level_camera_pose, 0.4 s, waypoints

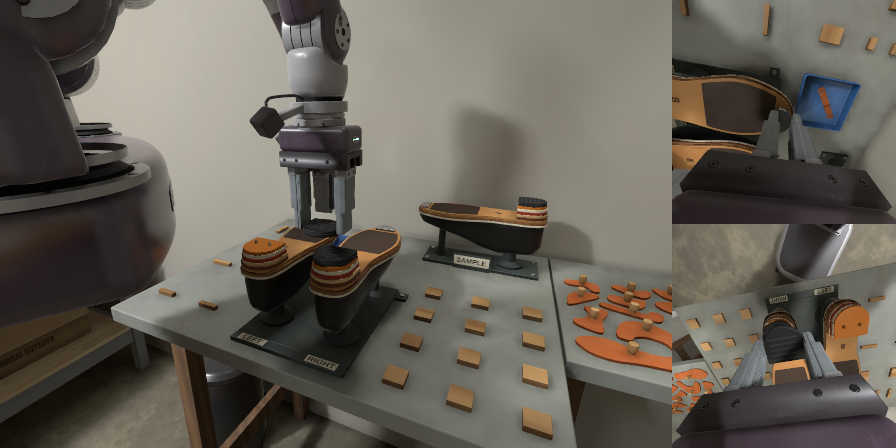R -19 149 455, 1 100 -1, -90 1 44, 52. L -24 198 711, -1 100 0, 45 0 89, 18. Base. Camera 359, 0 32 95, 100 1 0
R495537364501600499410501544052 L494550428499600500545500589018 B500500500

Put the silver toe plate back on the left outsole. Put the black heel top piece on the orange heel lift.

R475539375500600500410500544042 L494553427500600500545500589000
